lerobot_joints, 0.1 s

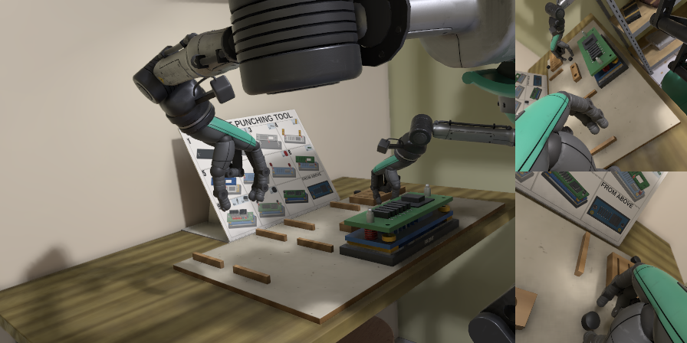R joints 16 39 -23 103 14 -69 45, 520 -281 837, 3 -1 -100, 96 -26 4, 20, tips 15 22 125, 16 71 125, 6 43 74, -10 40 66, -22 39 60. L joints 78 80 -78 101 122 -76 -75, 407 313 1001, -1 0 -100, 0 100 0, 48, tips 15 -15 124, 23 -78 125, 7 -78 126, -10 -40 66, -21 -39 59. Torso joints 307. Base. Camera -152 800 1178, 71 -67 -18, -70 -71 -9
{"right_j1.pos": 16.4, "right_j2.pos": 38.7, "right_j3.pos": -23.1, "right_j4.pos": 103.2, "right_j5.pos": 14.1, "right_j6.pos": -69.0, "right_j7.pos": 44.9, "right_grip.pos": 21, "right_thumb_x.pos": 15.1, "right_thumb_y.pos": 22.5, "right_thumb_z.pos": 124.5, "right_index_x.pos": 15.6, "right_index_y.pos": 71.4, "right_index_z.pos": 125.3, "right_middle_x.pos": 6.1, "right_middle_y.pos": 43.5, "right_middle_z.pos": 74.0, "right_ring_x.pos": -10.0, "right_ring_y.pos": 40.1, "right_ring_z.pos": 66.1, "right_little_x.pos": -21.7, "right_little_y.pos": 39.3, "right_little_z.pos": 59.6, "left_j1.pos": 78.1, "left_j2.pos": 80.0, "left_j3.pos": -77.9, "left_j4.pos": 100.7, "left_j5.pos": 122.4, "left_j6.pos": -76.0, "left_j7.pos": -75.1, "left_grip.pos": 50, "left_thumb_x.pos": 14.9, "left_thumb_y.pos": -15.2, "left_thumb_z.pos": 124.3, "left_index_x.pos": 23.5, "left_index_y.pos": -78.1, "left_index_z.pos": 125.4, "left_middle_x.pos": 6.8, "left_middle_y.pos": -78.4, "left_middle_z.pos": 125.6, "left_ring_x.pos": -9.7, "left_ring_y.pos": -40.1, "left_ring_z.pos": 66.2, "left_little_x.pos": -21.4, "left_little_y.pos": -39.4, "left_little_z.pos": 59.3, "t1.pos": 307.4, "forward.pos": 0.0, "left.pos": 0.0, "turn_left.pos": 0.0}

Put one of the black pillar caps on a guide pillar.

{"right_j1.pos": 15.6, "right_j2.pos": 38.3, "right_j3.pos": -23.2, "right_j4.pos": 102.2, "right_j5.pos": 13.7, "right_j6.pos": -67.4, "right_j7.pos": 45.1, "right_grip.pos": 21, "right_thumb_x.pos": 15.3, "right_thumb_y.pos": 22.5, "right_thumb_z.pos": 124.8, "right_index_x.pos": 15.5, "right_index_y.pos": 71.4, "right_index_z.pos": 125.6, "right_middle_x.pos": 6.0, "right_middle_y.pos": 43.5, "right_middle_z.pos": 74.1, "right_ring_x.pos": -10.0, "right_ring_y.pos": 40.1, "right_ring_z.pos": 66.2, "right_little_x.pos": -21.5, "right_little_y.pos": 39.3, "right_little_z.pos": 59.7, "left_j1.pos": 78.1, "left_j2.pos": 80.1, "left_j3.pos": -77.9, "left_j4.pos": 100.7, "left_j5.pos": 122.4, "left_j6.pos": -76.0, "left_j7.pos": -75.1, "left_grip.pos": 50, "left_thumb_x.pos": 14.8, "left_thumb_y.pos": -15.5, "left_thumb_z.pos": 124.3, "left_index_x.pos": 23.5, "left_index_y.pos": -78.5, "left_index_z.pos": 125.4, "left_middle_x.pos": 6.8, "left_middle_y.pos": -78.6, "left_middle_z.pos": 125.4, "left_ring_x.pos": -9.8, "left_ring_y.pos": -40.3, "left_ring_z.pos": 65.6, "left_little_x.pos": -21.6, "left_little_y.pos": -39.5, "left_little_z.pos": 59.4, "t1.pos": 307.4, "forward.pos": 0.1, "left.pos": 0.0, "turn_left.pos": 0.0}
